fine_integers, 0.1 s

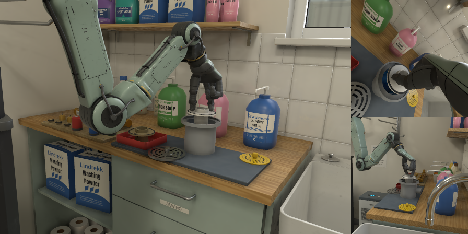R 558 -13 1076, 1 -19 -98, 97 25 -4, 4, tips 68 47 142, 19 88 151, 8 52 89, -14 48 79. Camera -179 -670 1265, 65 72 -23, 75 -66 4
55826,-1349,107629,18420,23785,-2209,387,6833,4702,14168,1932,8769,15149,825,5230,8935,-1361,4802,7923

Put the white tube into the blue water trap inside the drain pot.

55828,-1306,104998,18410,23771,-2178,0,6545,5098,14136,2002,8334,15082,810,5249,8891,-1364,4805,7866
